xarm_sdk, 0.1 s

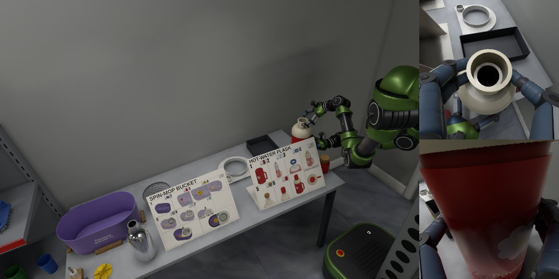R 614 63 118, 81 57 -10, 58 -82 1, 108, tips 0 -61 146, 12 64 147, -12 64 147. L 620 63 276, 38 66 -65, 87 -50 0, 50, tips 0 34 144, 12 -33 146, -12 -33 146. Base. Camera -332 1090 1205, 74 -31 -60, -47 -87 -14
right.set_servo_cartesian([614.3, 63.4, 118.2, 175.4, -84.1, 39.9])
right.set_gripper_position(726)
right.move_thumb(0.0, -61.2, 145.6)
right.move_index(11.5, 63.7, 146.9)
right.move_middle(-11.5, 63.6, 146.7)
left.set_servo_cartesian([619.9, 63.1, 275.6, -179.7, -49.8, 60.0])
left.set_gripper_position(335)
left.move_thumb(0.0, 33.8, 144.0)
left.move_index(11.5, -33.1, 146.2)
left.move_middle(-11.5, -33.1, 146.2)
base.move(0.0, 0.0, 0.0)

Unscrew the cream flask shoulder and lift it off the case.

right.set_servo_cartesian([615.3, 62.1, 118.5, 175.8, -84.1, 39.5])
right.set_gripper_position(626)
right.move_thumb(0.0, -22.0, 144.7)
right.move_index(11.5, 31.5, 148.4)
right.move_middle(-11.5, 31.4, 148.4)
left.set_servo_cartesian([620.3, 64.2, 276.0, -179.6, -49.8, 58.9])
left.set_gripper_position(236)
left.move_thumb(0.0, 24.3, 142.0)
left.move_index(11.5, -25.6, 144.7)
left.move_middle(-11.5, -25.1, 144.7)
base.move(0.0, -0.1, 0.0)
